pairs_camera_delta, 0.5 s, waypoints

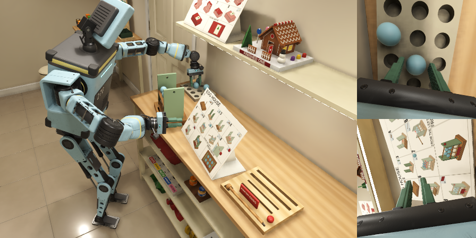R 7 17 1415, 99 -4 16, -6 81 58, 20. L 128 -255 1999, 8 93 36, -95 18 -26, 53. Base. Camera 999, 1 -81 -58

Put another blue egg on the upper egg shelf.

R: position x=+0 y=+0 z=+0 rotation rx=-0.1 ry=+0.1 rz=+0.0 grip=-1 | L: position x=+0 y=-2 z=-1 rotation rx=+0.2 ry=+0.1 rz=-0.1 grip=-15 | base forward=+1 left=+0 turn_left=+0.0
